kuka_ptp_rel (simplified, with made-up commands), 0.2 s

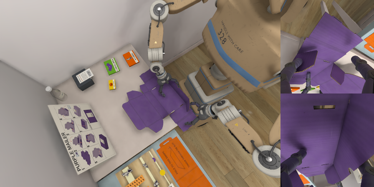R joints 81 11 -116 76 -39 22 -28, 345 -20 28, -26 48 -84, -96 -19 18, 87, tips 0 -53 146, 0 50 147. L joints 80 39 -122 131 -34 -54 24, 324 166 53, 45 -27 -85, 64 76 9, 107, tips 0 61 146, 0 -63 146. Torso joints 506. Base. Camera 603 254 971, -7 -34 -94, -92 39 -7

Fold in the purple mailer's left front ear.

R: PTP_REL {A1 0.02, A2 0.07, A3 0.03, A4 0.19, A5 0.01, A6 -0.13, A7 0.05}
R: GRIP(65.6)
R: SET_thumb({thumb_x 0.0, thumb_y 4.6, thumb_z 0.4})
R: SET_index({index_x 0.0, index_y -6.0, index_z 0.0})
L: PTP_REL {A1 1.96, A2 -5.81, A3 2.04, A4 -4.13, A5 -6.69, A6 3.91, A7 8.34}
L: GRIP(104.7)
